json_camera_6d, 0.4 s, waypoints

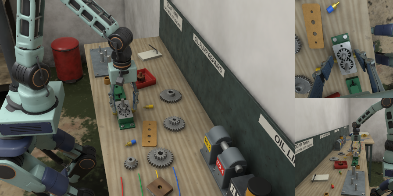R -88 30 1214, 0 80 60, -97 14 -18, 68. Base. Camera 814, 0 -80 -60
{"arm": {"position": [-0.088, 0.030, 1.214], "rotation": [0.229, 0.580, -0.782, -0.973, 0.136, -0.184], "gripper": 0.068}, "base": [0.000, 0.000, 0.000]}

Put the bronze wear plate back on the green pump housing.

{"arm": {"position": [-0.048, 0.022, 1.158], "rotation": [0.116, 0.591, -0.798, -0.993, 0.072, -0.091], "gripper": 0.068}, "base": [0.001, 0.001, 0.000]}
